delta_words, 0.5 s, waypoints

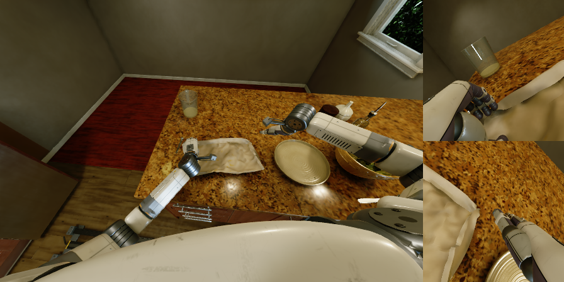R 285 550 382, -1 94 -34, 2 34 94, 29, tips 56 104 74, 26 143 97, 4 153 101, -17 145 97, -40 123 85. L -84 654 442, 6 91 42, 20 40 -90, 41, tips 16 -21 124, 21 -79 126, 4 -76 125, -13 -78 122, -29 -81 110. Base. Head -9 53. Camera 1598, 0 80 60, 100 0 0

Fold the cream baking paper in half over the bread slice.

R away 1 tipaway 0 close 1t500500500i500500500m500500500r500500500 L left 2 down 7 away 8 tipnear 7 tipright 1 open 55t501543495i500487500m500486500r500486500l501488498 B500500500 E499500
